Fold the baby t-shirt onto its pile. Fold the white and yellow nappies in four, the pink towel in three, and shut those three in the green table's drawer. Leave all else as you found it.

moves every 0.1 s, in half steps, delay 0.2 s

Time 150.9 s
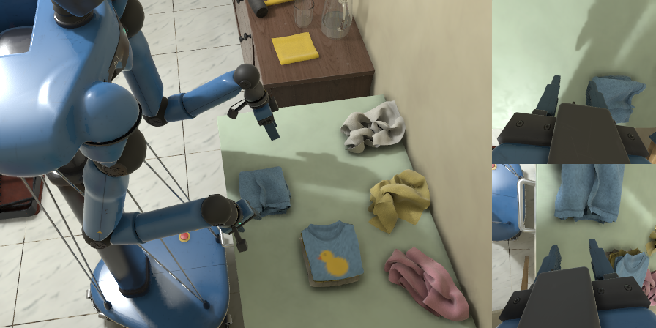C554 R490825435532588535581456538050e394795415 L510819511533594488513483402046e419800522

R500458500e502460498 L500458500e502460500
R500448500e504460499 L500448500e506458501
R500450500e504462499 L500450500e506460501
R500456500e502462498 L500458500e502460500
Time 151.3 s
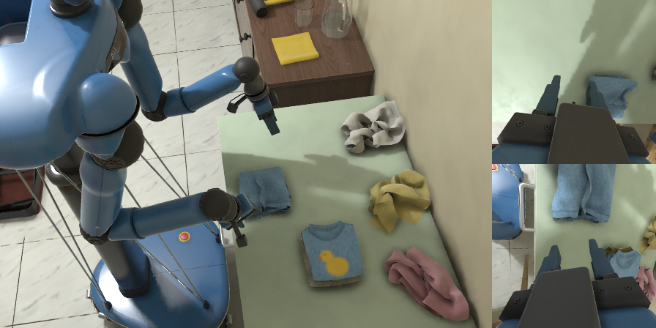C554 R490817435532588535581456538050e394789415 L510811511533594488513483402046e420794522

R500460500e500460498 L500460500e500460500
R500460500e500460498 L500460500e500460500
R500464500e500460500 L500462500e498460500
R500462500e500460500 L500462500e498460500
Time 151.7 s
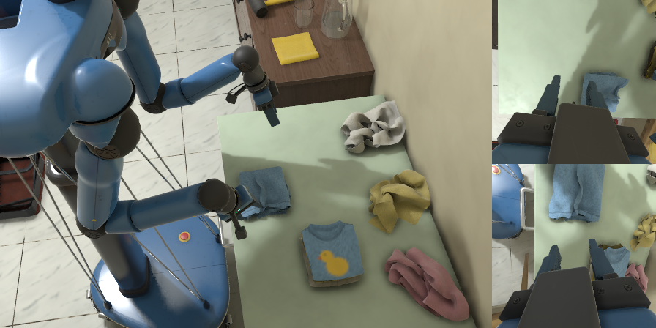C554 R490806435532588535581456538050e395778415 L510800511533594488513483402046e421783522

R500460500e500460498 L498460500e500460500
R500460500e498460498 L498460500e500460500
R500460500e500460498 L500460500e500460500
R498460500e500460500 L500460500e500460500
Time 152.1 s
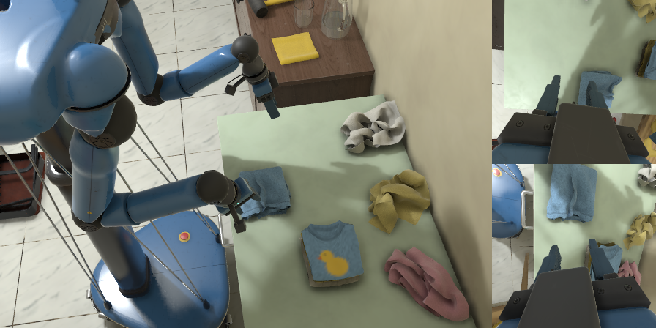C554 R490799435532588535581456538050e395771415 L510793511533594488513483402046e420777522

R500460500e500460500 L500460500e500460500
R500462500e500460500 L500462500e498460500
R500470500e496458499 L500470500e496460499
R500482500e496466499 L500482500e494470501
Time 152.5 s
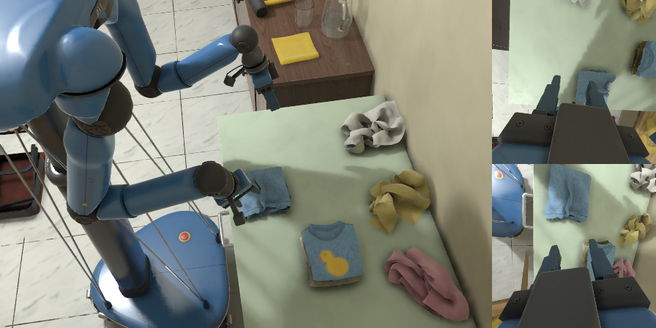C554 R490790435532588535581456538050e395762415 L510784511533594488513483402046e420768522

R500492500 L500492500
hold
hold
R500498500
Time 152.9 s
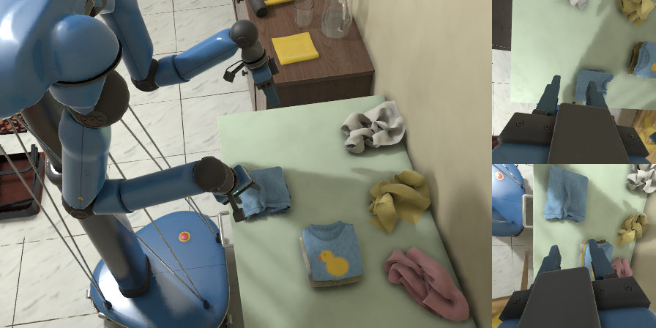C554 R490787435532588535581456538050e394756415 L510781511533594488513483402046e419762522

hold
R499502504500504502500 L499500504
R502510516499514508500 L498500516502500500500
R503518527498526512500 L498502528504500501500
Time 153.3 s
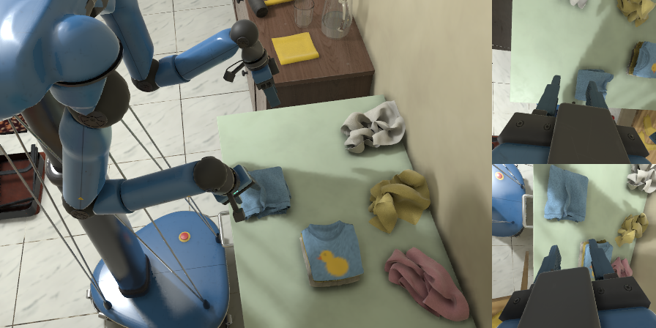C554 R490787435532588535581456538050e394756415 L510781511533594488513483402046e420762522

R504522531498530514500 L500504534504500501500
R506524535496530514500 L501504538504500499503
R505524537496530514500 L501504540506500499500
R505524537496530512500 L499504542506500501500
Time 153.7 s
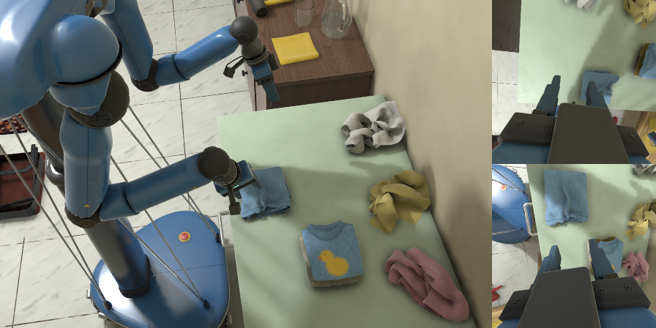C554 R491792442529592526592465520050e399757408 L510781519533594490513485402046e419762522

R505526537494532511500 L499504542506500501500
R505528539494532511500 L501504542506500499500
R505528539494532511500 L501504542506500499500
R505528539493532511500 L499504542506500501500
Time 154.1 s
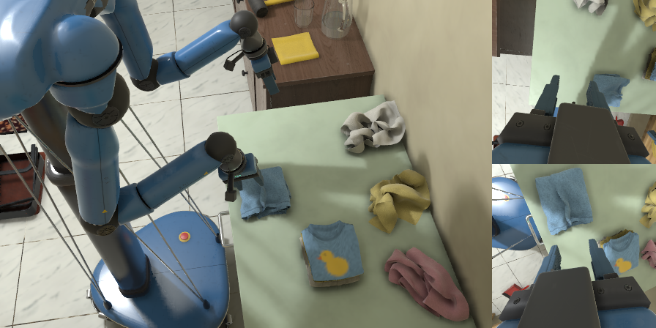C554 R492797450526595517596473501050e406759405 L510782527533594494513489401049e419762522

R505528539493532509500 L501504542506500501500
R505528539493534507500 L501506542506500499500
R505528539493534507500 L499506542506498499500
R505526539493534505500 L499504540506498499500
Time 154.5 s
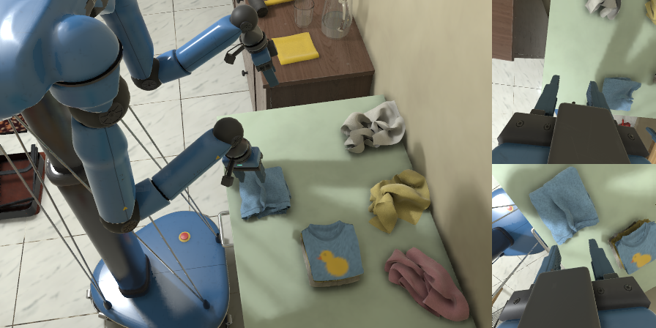C554 R493804458522597506595480478050e416761407 L510783536533594498513493401049e420762523

R505526537493534505500 L499504536506500499500
R504528535491534505500 L500504534506500501500
R504528535492534503500 L500504530506500501500
R504528533494534501500 L500506528
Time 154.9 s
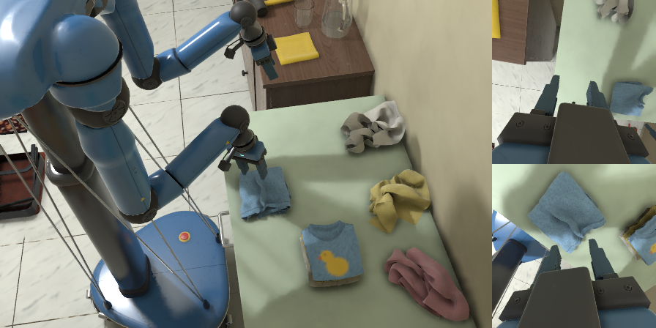C554 R495810467518598495587481455050e426762414 L510785545534594502513498401049e420762524

R504528531494534501500 L501506526504500499500
R504528529492534499500 L501504524506500499500
R504528529492534499500 L501504522506500499500
R504530531494534499500 L501504522504500499500
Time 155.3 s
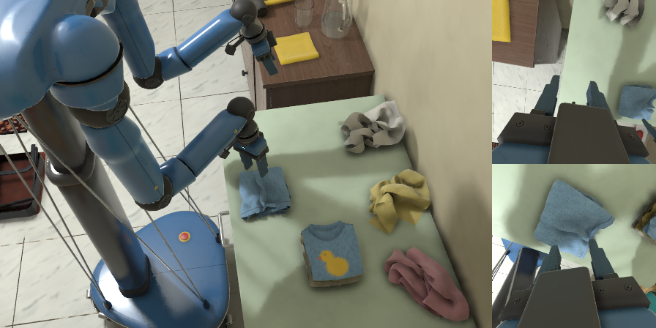C554 R496817475514597483570478432050e435761424 L510786552534594506513502401049e420762524

R504532531492534497500 L501506522504500499500
R504532529492534497500 L501506520504500499500
R505530527492534497500 L501506520504500499500
R505528527493534495500 L502506518504500499500
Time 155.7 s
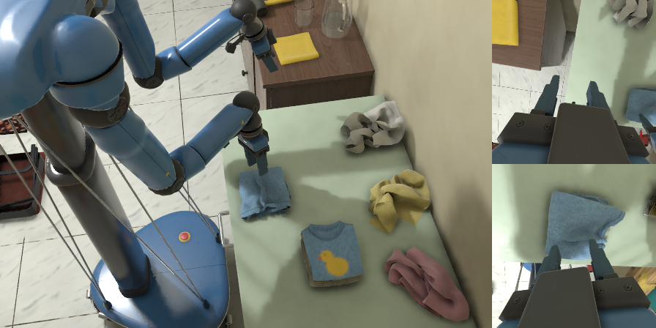C554 R497824480511596475553473419050e440759432 L510787556535593509513504401049e420762524

R503526527493534493500 L500504516504500499500
R503524523493534493500 L500504514504500499500
R503522521495532491500 L500504514
R502516516497528492500 L500504512502500500500
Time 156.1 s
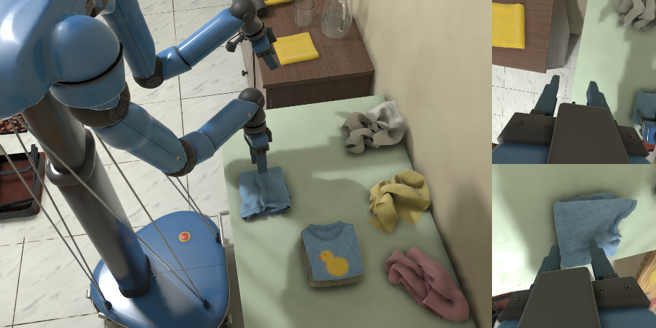C554 R498831487506594465525465410050e449754445 L511789560536593512513508401049e420762525

R501508508499516496500
hold
hold
hold
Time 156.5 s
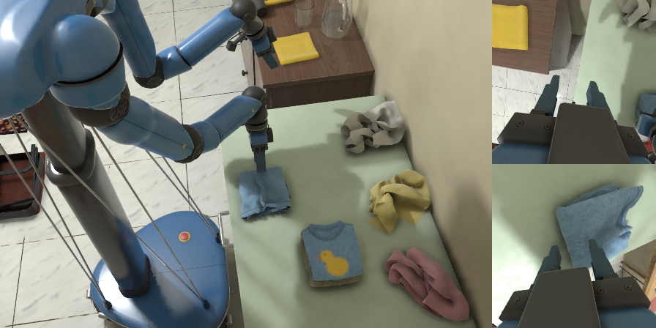C554 R498833489505593463512462408050e451751450 L511789562536593512513508401049e421762525

hold
R499508492500500500505
R502516486500500500508
R502520484
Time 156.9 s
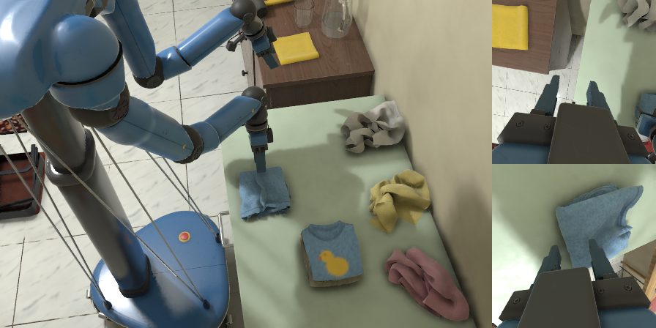C554 R498833489505593463512463408050e451751449 L511789562536593513513509401049e421762525

R502520486
R499522490
R501520494500500500504
R501514496
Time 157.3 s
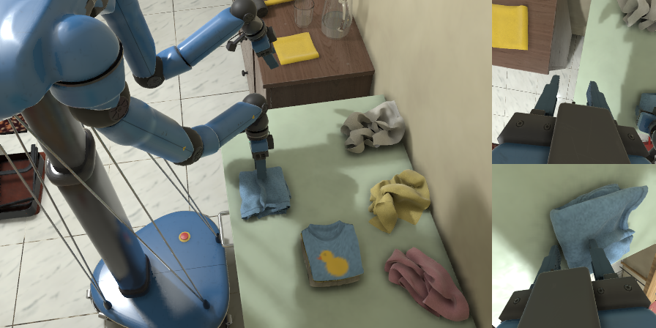C554 R498839485505593463512463408050e452752448 L511789562536593513513509401049e421762525

R501508496500500500485
R501504494
R501504494500500500490
R501504494500500500490
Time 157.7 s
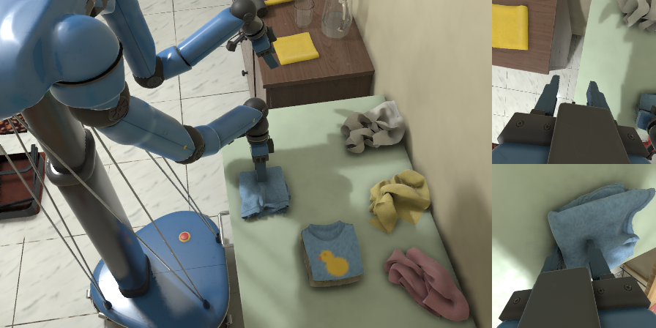C554 R499841484505593463512463408043e452751449 L511789562536593513513508401049e421762525

R501502494500500500490
R501502494500500500490
R501502494500500500490
R501502494500500500490
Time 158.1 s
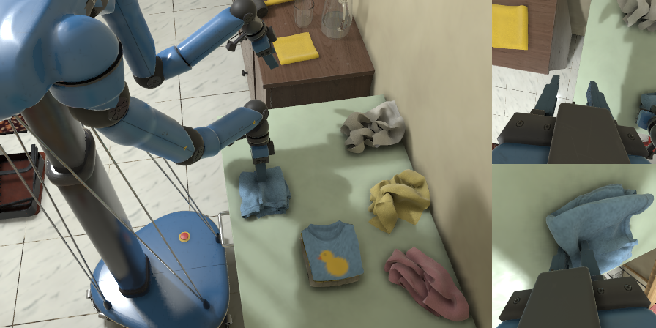C554 R499841483505593463512463408024e452752448 L511789562536593513513509401049e421762525

R501502496500500500492
hold
hold
R500504500500500500494
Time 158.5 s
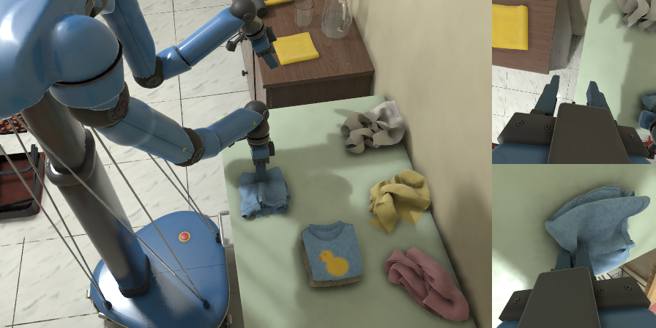C554 R499841482505593463512462408012e452752448 L511789562536593513513508401049e421762525

R500504498500500500494
R498504498502500500495
R498504500502500500495
R498504500500500500495
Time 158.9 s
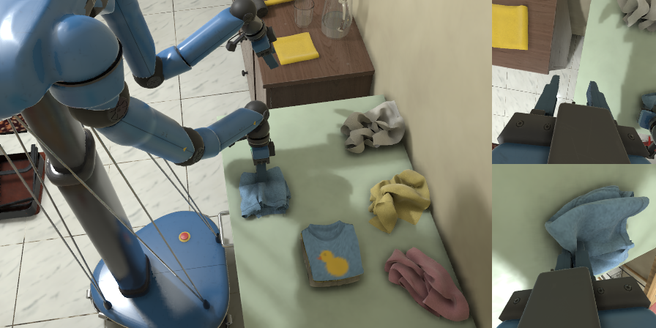C554 R499841482505593462512462408011e452752448 L511789562536593513513508401049e421762525

hold
hold
hold
R502486496502500500500
R505466491504500501500
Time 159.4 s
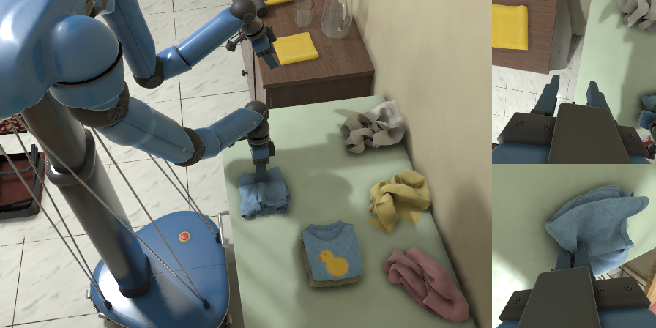C554 R499841482505593462512462408011e452752448 L511789562536593513513509401049e421762525

R506456489506500501500
R506450487506500501500
R510448487506500501500
R514450488506500501500
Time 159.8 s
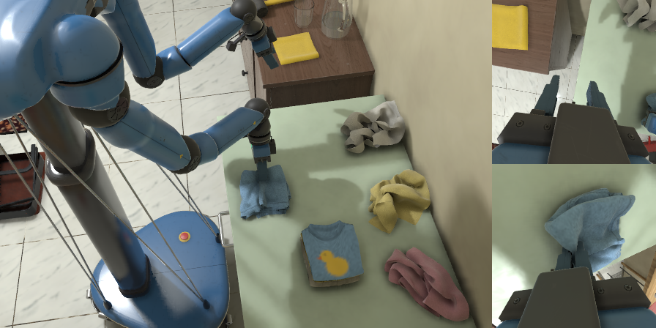C554 R500835481504594465512465407010e449755442 L511789562536593512513508401049e421762525

R518450488508500501500
R520450486510500501500
R524450487512500502500
R524452485512500502500
